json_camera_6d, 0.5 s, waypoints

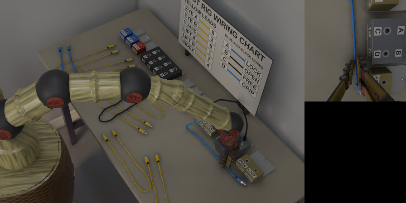R 290 246 1703, 4 61 79, 83 -46 31, 8. Base. Camera 1502, 1 -63 -78
{"arm": {"position": [0.290, 0.246, 1.703], "rotation": [-0.550, -0.649, 0.526, 0.834, -0.458, 0.307], "gripper": 0.008}, "base": [0.000, 0.000, 0.000]}

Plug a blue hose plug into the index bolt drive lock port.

{"arm": {"position": [0.282, 0.247, 1.698], "rotation": [-0.550, -0.650, 0.525, 0.834, -0.456, 0.310], "gripper": 0.000}, "base": [0.000, 0.000, 0.000]}
